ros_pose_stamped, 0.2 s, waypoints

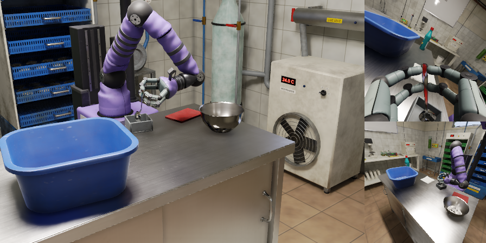R 383 -55 157, -7 -99 -14, -88 0 48, 6, tips 18 -12 130, 18 10 130, -18 10 131, -18 -10 131. Camera 1688 -858 619, -75 57 -35, 61 79 -1
pose: {position: {x: 0.3834, y: -0.0553, z: 0.1573}, orientation: {x: 0.636, y: -0.405, z: 0.311, w: 0.578}}
gripper: {position: 0.0064}
thumb: {thumb_x: 0.0183, thumb_y: -0.0119, thumb_z: 0.1300}
index: {index_x: 0.0184, index_y: 0.0104, index_z: 0.1300}
middle: {middle_x: -0.0184, middle_y: 0.0101, middle_z: 0.1308}
ring: {ring_x: -0.0184, ring_y: -0.0102, ring_z: 0.1310}

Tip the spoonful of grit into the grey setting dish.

pose: {position: {x: 0.3836, y: -0.0438, z: 0.1592}, orientation: {x: 0.603, y: -0.386, z: 0.333, w: 0.614}}
gripper: {position: 0.0000}
thumb: {thumb_x: 0.0183, thumb_y: -0.0040, thumb_z: 0.1251}
index: {index_x: 0.0184, index_y: -0.0015, index_z: 0.1222}
middle: {middle_x: -0.0184, middle_y: -0.0028, middle_z: 0.1229}
ring: {ring_x: -0.0184, ring_y: 0.0030, ring_z: 0.1229}
